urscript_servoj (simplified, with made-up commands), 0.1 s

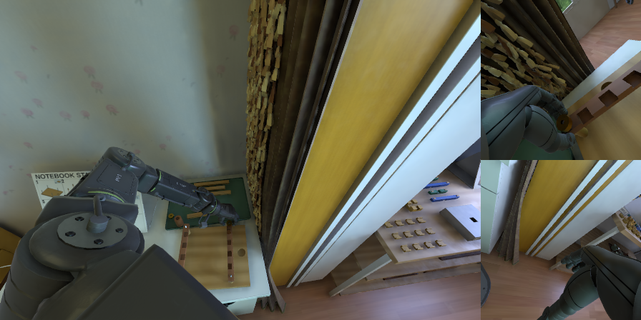R joints -25 38 -33 86 -10 -16 42, 223 -260 734, -9 -3 -100, 95 29 -10, 81, tips 13 -10 103, 18 89 104, 3 90 105, -11 90 102, -24 88 86. L joints 47 60 -106 81 -21 8 80, 403 313 838, 0 0 -100, -68 73 0, 27, tips 12 -19 104, 20 -59 106, 5 -59 106, -8 -34 55, -18 -33 50. Torso joints 923. Base. Head 35 45. Camera 118 48 1596, 58 41 -70, 58 -81 0
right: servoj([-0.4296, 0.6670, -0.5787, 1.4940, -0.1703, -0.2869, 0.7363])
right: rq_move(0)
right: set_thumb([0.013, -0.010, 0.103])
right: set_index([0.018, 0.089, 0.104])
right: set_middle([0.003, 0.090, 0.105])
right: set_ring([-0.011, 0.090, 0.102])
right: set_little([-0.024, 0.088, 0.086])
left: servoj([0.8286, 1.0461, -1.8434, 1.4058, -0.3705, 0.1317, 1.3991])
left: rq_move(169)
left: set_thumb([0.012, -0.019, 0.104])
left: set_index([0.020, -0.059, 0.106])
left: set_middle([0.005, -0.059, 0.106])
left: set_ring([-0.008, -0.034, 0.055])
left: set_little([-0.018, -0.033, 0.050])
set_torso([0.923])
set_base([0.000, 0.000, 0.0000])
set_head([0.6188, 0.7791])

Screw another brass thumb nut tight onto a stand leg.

left: servoj([0.8430, 1.0376, -1.8560, 1.3934, -0.3823, 0.1593, 1.3924])
left: rq_move(201)
left: set_thumb([0.012, -0.023, 0.104])
left: set_index([0.020, -0.053, 0.106])
left: set_middle([0.005, -0.053, 0.106])
left: set_ring([-0.009, -0.035, 0.055])
left: set_little([-0.018, -0.033, 0.049])
set_base([0.000, 0.000, -0.0004])
set_head([0.6167, 0.7785])
